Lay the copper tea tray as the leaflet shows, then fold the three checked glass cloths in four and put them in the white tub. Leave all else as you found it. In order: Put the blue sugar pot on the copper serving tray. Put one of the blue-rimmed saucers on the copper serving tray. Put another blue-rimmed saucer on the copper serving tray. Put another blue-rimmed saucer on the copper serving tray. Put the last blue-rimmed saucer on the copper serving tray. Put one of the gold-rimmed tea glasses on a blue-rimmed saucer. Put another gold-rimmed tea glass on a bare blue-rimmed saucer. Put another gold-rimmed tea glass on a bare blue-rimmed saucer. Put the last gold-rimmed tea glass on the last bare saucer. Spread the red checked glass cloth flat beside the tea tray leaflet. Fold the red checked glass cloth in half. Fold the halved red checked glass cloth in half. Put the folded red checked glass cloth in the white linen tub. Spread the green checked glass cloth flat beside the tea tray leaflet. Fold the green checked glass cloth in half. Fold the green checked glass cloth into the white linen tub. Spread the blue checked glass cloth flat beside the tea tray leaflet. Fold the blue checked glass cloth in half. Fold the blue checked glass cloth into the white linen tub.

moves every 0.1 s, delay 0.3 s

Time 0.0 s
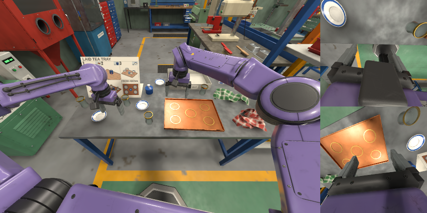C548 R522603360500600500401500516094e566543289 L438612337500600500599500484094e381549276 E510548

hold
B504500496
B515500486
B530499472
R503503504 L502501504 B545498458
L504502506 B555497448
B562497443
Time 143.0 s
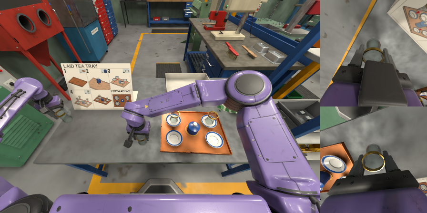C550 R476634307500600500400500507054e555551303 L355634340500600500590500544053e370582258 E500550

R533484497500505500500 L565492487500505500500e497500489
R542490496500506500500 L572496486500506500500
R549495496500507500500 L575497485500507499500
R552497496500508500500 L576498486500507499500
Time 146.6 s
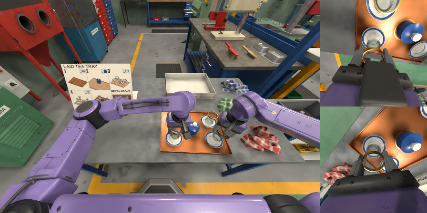C550 R575627310500600500414500551054e633568249 L519627312500600500600500501053e436584307 E500550

R500503500 L500503500
R500506500 L499506500
R499511501 L499512500
R499515501 L498515501
R499517501 L498517501
R500516501 L498516501e499513498
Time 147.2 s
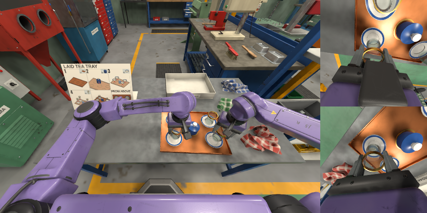C550 R575628310500600500414500551054e633568249 L519628312500600500600500501053e436585307 E500550

R500513500 L499514500
R500510500 L499511500
R500508500 L500508500
R500506500 L500505500
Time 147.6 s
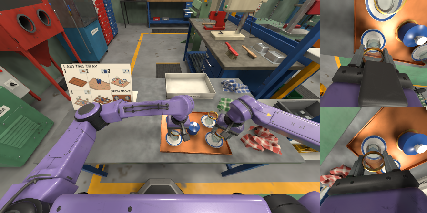C550 R575632310500600500414500552054e632568250 L519632312500600500600500501053e436587307 E500550

L500503500
hold
hold
hold
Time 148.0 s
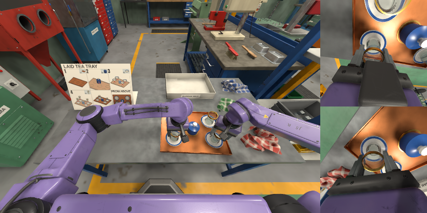C550 R575635310500600500414500551054e632569251 L519635312500600500600500501053e436590306 E500550

R499500500500500500522 L500500500500501500522
hold
hold
hold
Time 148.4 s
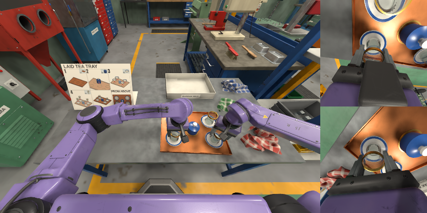C550 R575636311500600500414500552054e632569251 L519636312500600500600500501053e436590306 E500550

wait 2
R500496499 L499495499
R500490499 L499490499
R500480499 L499480500e501487502
R500471500 L500471500e502481503
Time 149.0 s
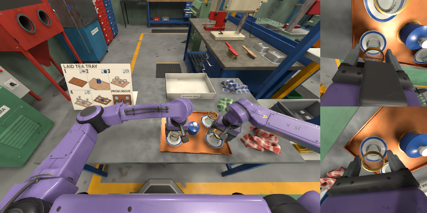C550 R575636311500600500414500552076e632568251 L519636313500600500600500500075e436590306 E500550

R500464500 L499463500e501476503
R502460500 L497458500e500471503
R509460499 L490458501e493470502
R519463499 L480460502e484472501
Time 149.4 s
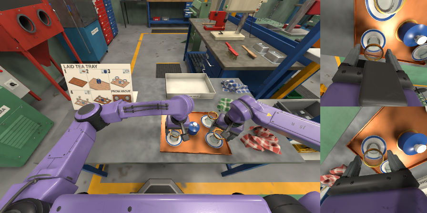C550 R575632310500600500414500552076e633568250 L519632312500600500600500500075e436588307 E500550

R533468498 L466463504
R545473498500500500504 L454467505500500501497
R555480497500502500500 L444473506e450485491
R561485497499505500505e502538475 L438479505500500501497e444490486
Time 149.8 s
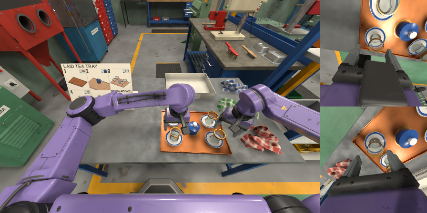C550 R578618310500600500414500551076e633568248 L516618313501600500600499500075e434579307 E500550

R565491496499510500500e500532476 L435486505e441497483
R567496496499514499504e499523476 L432492505500500500497e439501478
R568500495499518499500e499515475 L431496504e440504474
R569503495499520499504e499506476 L430499504500500501497e441506469
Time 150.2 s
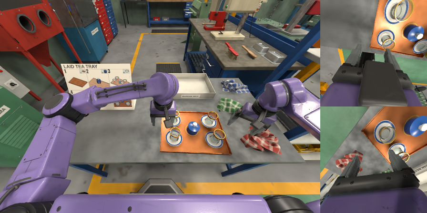C550 R591612310499600501415499552084e634579241 L502610314500600500600500500069e420574305 E500550

R569504495499521499500e499499478 L430500503e443506464
R569504496499521498500e500494481 L430501503499500501497e446506461
R567504496500521498500e499495486 L432501503e451506458
R562504496500519498500e500493490 L436501503499500501497e455506460
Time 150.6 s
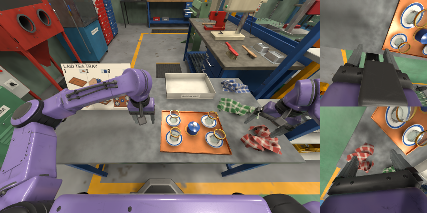C550 R613611309499600500426499567092e634585234 L480608316501600501600499500063e402574298 E500550

R551503497500516499500 L447501503e466504466
R539503498500512499500 L460501502e476503473
R525502499 L476501501
R514502499500504499500
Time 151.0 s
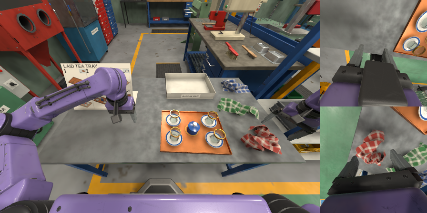C550 R632612308499600500441499581092e634584229 L460608316501600500600499500057e387576286 E500550

hold
hold
L499500500
hold
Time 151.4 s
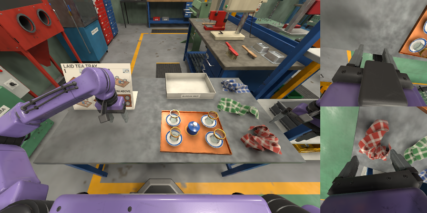C550 R640613308500600500448500585092e634583228 L452608317500600500600500500057e381577279 E500550

hold
R500500500500503500500
R500500500500506500497
R501501499500512500500
R502502498500517500497
R503503497500521500500
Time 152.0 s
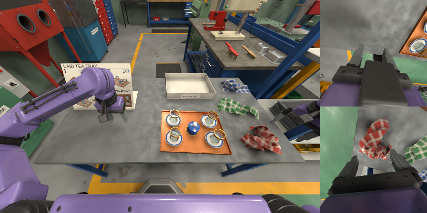C550 R640613308500600500449500586092e634583228 L452608317500600500600500500057e381577279 E500550

R503503497500524500497
R504503497500526500500
R504503497500526500497
R504503496500527500500
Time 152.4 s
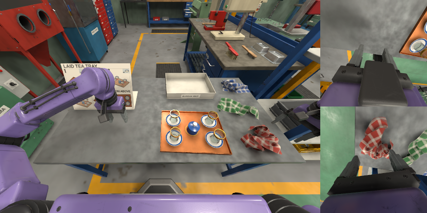C550 R641614307500600500464500593083e634583227 L452608317500600500600500500057e381577279 E500550

R503503496500527500497
R503503496500527500500
R503503497500527500500
R504503497500526500500
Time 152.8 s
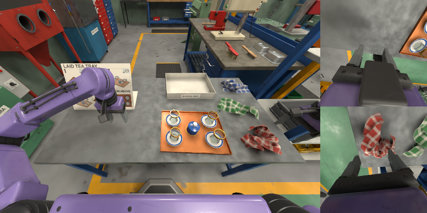C550 R642615306500600500491500600077e634584227 L452608317500600500600500500057e381577279 E500550

R504503497500526500497
R504503496500526500500
R504503496500527500497
R503503496500527500500
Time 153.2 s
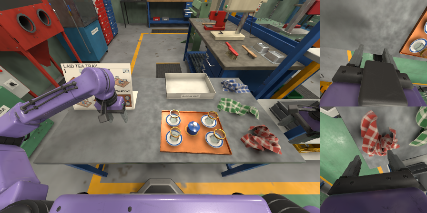C550 R643615305500600500519500598074e633586226 L452608317500600500600500500057e381577279 E500550

R503504497500527500497
R503504497500527500500
R504503497500527500497
R504503496500527500500
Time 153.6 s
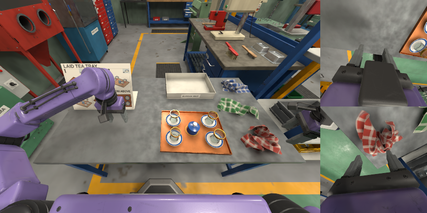C550 R644616304500600500545500589068e633587225 L452608317500600500600500500057e381577279 E500550

R505503496500526500497
R505504496500526500500e498509499
R506504496500526500500
R507505495500527500500
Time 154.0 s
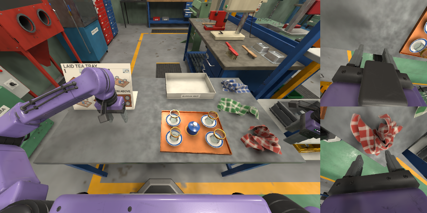C550 R645617303500600500565500576065e633588225 L452608317500600500600500500057e381577279 E500550

R508505495500527500497
R508506495500527500500
R509505495500527500497
R508505495500527500500
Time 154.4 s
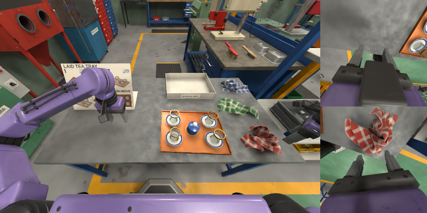C550 R647619302500600500585500552059e632591224 L452608317500600500600500500057e381577279 E500550

R508505495500526500500
R508505495500526500500
R508505494500526500497
R509505494500527500500
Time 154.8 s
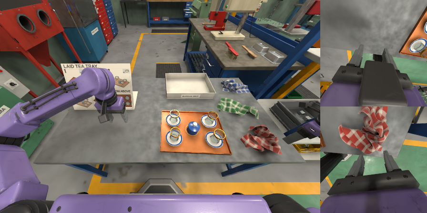C550 R650621301500600500596500526056e632593224 L452608317500600500600500500057e381577279 E500550

R509505495500527500497
R508505495500527500500
R508506495500527500500
R508506495500527500500
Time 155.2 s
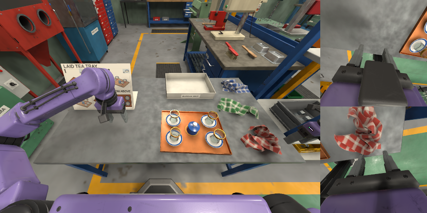C550 R652622299499600500600501499050e631595223 L452608317500600500600500500057e381577279 E500550

R509506495500527500497
R508506495499526500500
R508507495499526500500
R506511496500526500500
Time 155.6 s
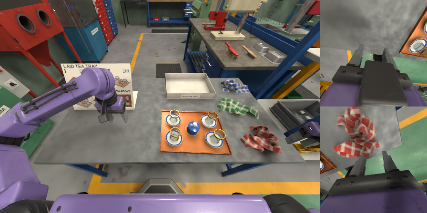C550 R655624297500600500596501472047e630598223 L452608317500600500600500500057e381577279 E500550

R505515497500527499500
R503520498500526499500
R501522499500524499500
R500520499500519500500
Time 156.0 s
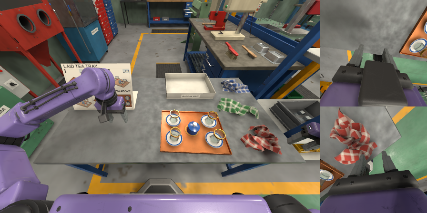C550 R657626296499600500585500447047e630600222 L452608317500600500600500500057e381577279 E500550

R500516500500515500500e496508498
hold
R500505500
hold
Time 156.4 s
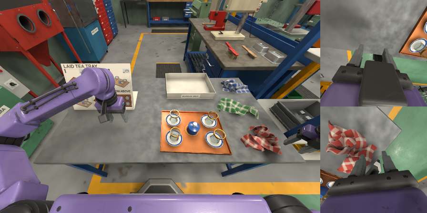C550 R658632296500600500569500428047e628605222 L452608317500600500600500500057e381577279 E500550

hold
hold
hold
R500504500
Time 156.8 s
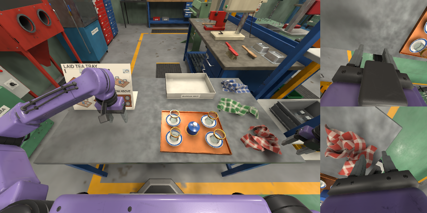C550 R658634296500600500565500424047e627605222 L452608317500600500600500500057e381577279 E500550

R499509499
R499516499
R498521498
R498525498
R498526498
R498524499
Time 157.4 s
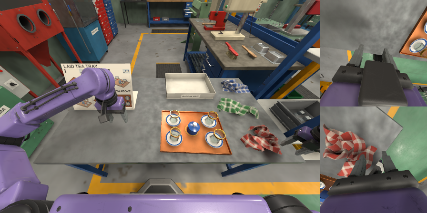C550 R657636296500600500565500424047e627606222 L452608317500600500600500500057e381577279 E500550

R498521499
R499518500
R499516500
R500513500
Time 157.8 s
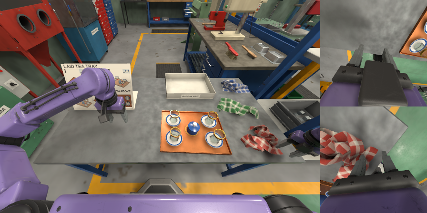C550 R657644295500600500565500424047e624610221 L452608317500600500600500500057e381577279 E500550

R500510499
R500506499
hold
R500503500
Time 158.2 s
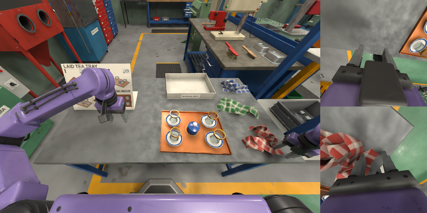C550 R657649295500600500565500424047e623613221 L452608317500600500600500500057e381577279 E500550

hold
hold
hold
hold
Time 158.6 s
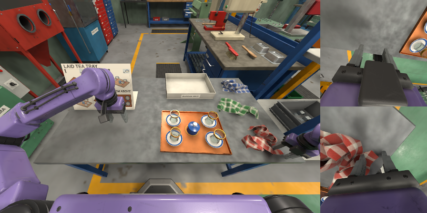C550 R657650295500600500565500424047e623614221 L452608317500600500600500500057e381577279 E500550

R500502500499500500492
hold
hold
hold
hold
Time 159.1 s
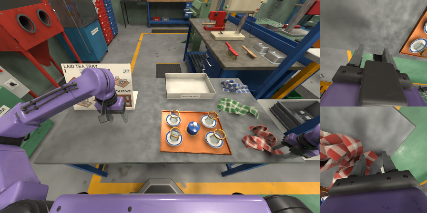C550 R657650295500600501565501424039e623614221 L452608317500600500600500500057e381577279 E500550

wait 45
R501502500500500500493
hold
hold
hold
R501502499499500500493
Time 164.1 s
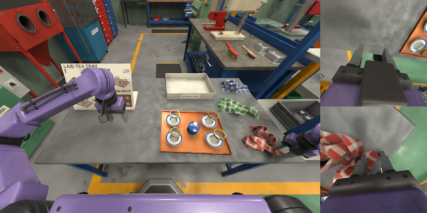C550 R657650295500600500565500424037e623614221 L452608317500600500600500500057e381577279 E500550

hold
R500502499499500500494
hold
R500502500500500499493
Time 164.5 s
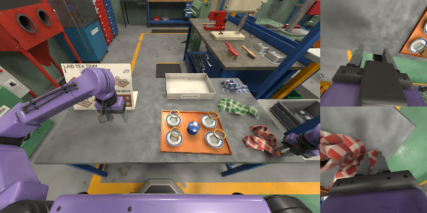C550 R657650295500600501565501424025e623614221 L452608317500600500600500500057e381577279 E500550

hold
hold
hold
hold
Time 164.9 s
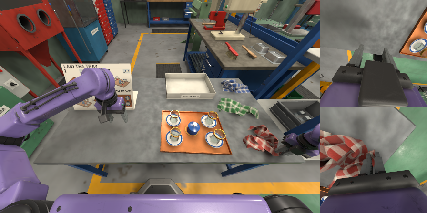C550 R657650295500600500565500424013e623614221 L452608317500600500600500500057e381577279 E500550

R501502500499500500496
hold
hold
hold
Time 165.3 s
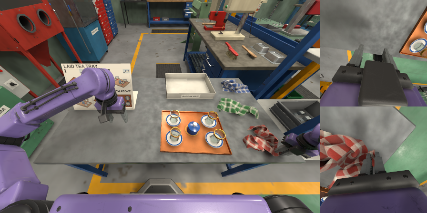C550 R657650295500600501565500424013e623614220 L452608317500600500600500500057e381577279 E500550

R500502499500500500495
hold
hold
hold
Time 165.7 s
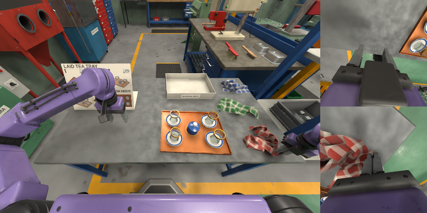C550 R657650295500600500565500424007e623614221 L452608317500600500600500500057e381577279 E500550

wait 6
R501499500 L500496500
R501493500e499493502 L500491500e500492500
R501484500e499484502 L500482500e500483500
R500474500e499475501 L500474500e500474500
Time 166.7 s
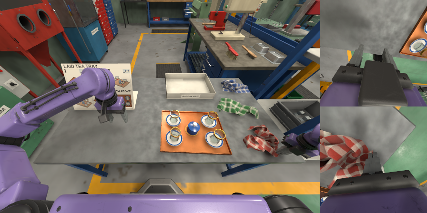C550 R657650295500600500565500424002e623614220 L452608317500600500600500500057e381577279 E500550

R499466500e501468501 L500467500e500468500
R499463500e502466500 L500463500e500465500
R500464500e502467500 L500464500e500466500
R500468500e501469500 L500468500e500469500
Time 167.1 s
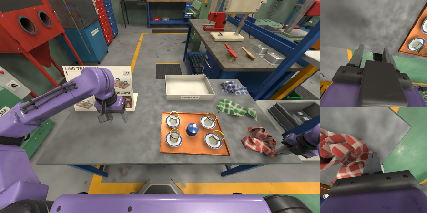C550 R657650295500600500565500424002e622615221 L452608317500600500600500500057e381578279 E500550

R500470500e500470500 L500470500e500471500
R500469500e500469500 L500470500e500470500
R500469500e500469500 L500469500e500469500
R500470500e500470500 L500470500e500469500
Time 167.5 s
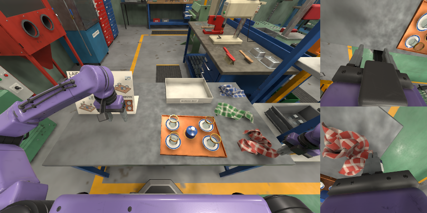C550 R657649295500600500565500424002e623615221 L452606317500600500600500500057e381577279 E500550

R500470500e500470500 L500470500e500470500
R500471500e500470500 L500471500e500471500
R500470500e500470500 L500470500e500470500
R500471500e500470500 L500471500e500471500
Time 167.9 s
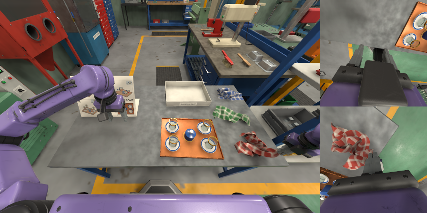C550 R657649295500600500565500424002e623614221 L452606317500600500600500500057e381577279 E500550

R500474500e499473500 L500474500e499473499
R500481500e498478501 L500481500e499479499
L500489500
hold
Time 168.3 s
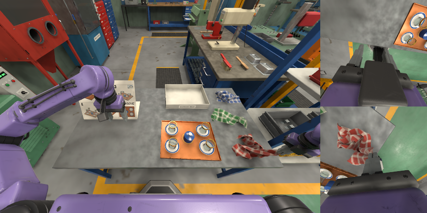C550 R657649295500600500565500424002e623613221 L452606317500600500600500500057e381576279 E500550

R500498500
hold
hold
hold
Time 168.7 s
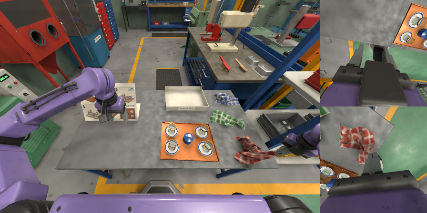C550 R657651295500600500565500424002e622614221 L452608317500600500600500500057e381577279 E500550

hold
R498494501501498500500
R497489502502495500500
R494478504505490500500
R492468507507485500500
R490459508509481500500
R489454510510478499500
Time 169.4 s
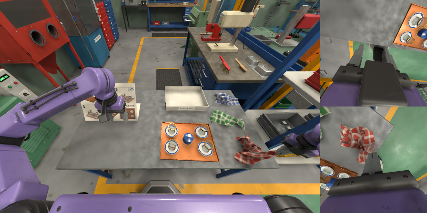C550 R656649295500600501566500425002e622614220 L452608317500600500600500500057e381577279 E500550

R488451510511476499500
R487450511511475499500
R486449511511475499500
R486450511511475499500
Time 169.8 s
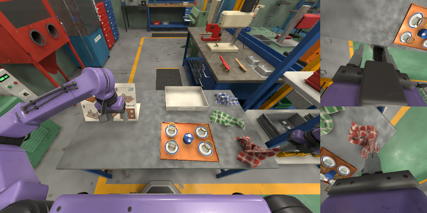C550 R654641297500600508576505435002e623611219 L452608317500600500600500500057e381577279 E500550

R486450510511475500500
R486449510511475500500
R486449510511476500500
R486449510511476499500
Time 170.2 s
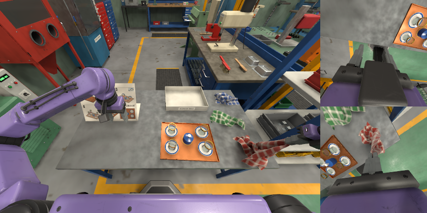C550 R650624301497598520591510460002e626607219 L452608317500600500600500500057e381577279 E500550

R486448510512476499500e508486512
R485447509512476499500
R484445508513476499500
R483443508513477499500
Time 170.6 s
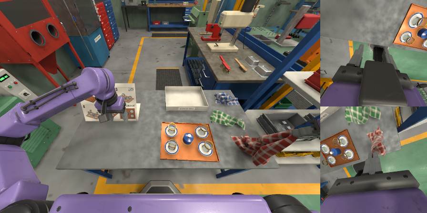C550 R646609304491595529598513486002e628602221 L452608317500600500600500500057e381577279 E500550

R483441507514477498500
R483440507514477498500e508475511
R482440507515477498500
R482440507515477499500
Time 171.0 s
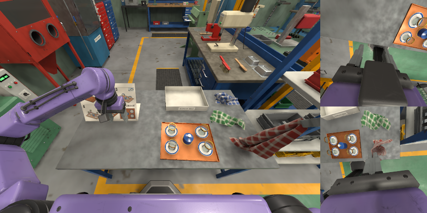C550 R641593306484591538599512512002e630598224 L452608317500600500600500500057e381577279 E500550

R482441507515477499500
R482440506515477499500
R482440506515477498500
R482440506514477498500
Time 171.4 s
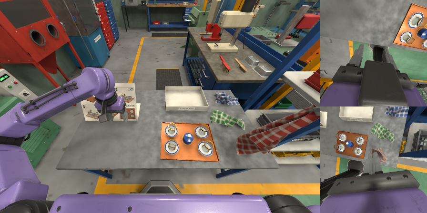C550 R636575308476585547593507536002e633590228 L452608317500600500600500500057e381577279 E500550

R482442505514478498500
R483446505513480499500
R486456504511483499500
R490467503508488499500
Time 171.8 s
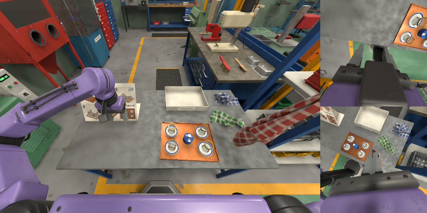C550 R631557310465578552582498557002e634582234 L452608317500600500600500500057e381577279 E500550

R494480501505492500500
R497489500503496500500
hold
hold
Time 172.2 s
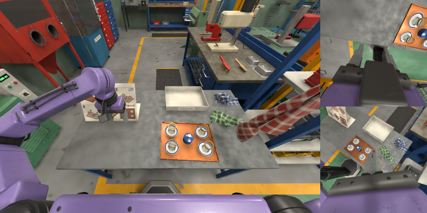C550 R627543311456572553570490571002e634573239 L452608317500600500600500500057e381577279 E500550

hold
hold
hold
hold
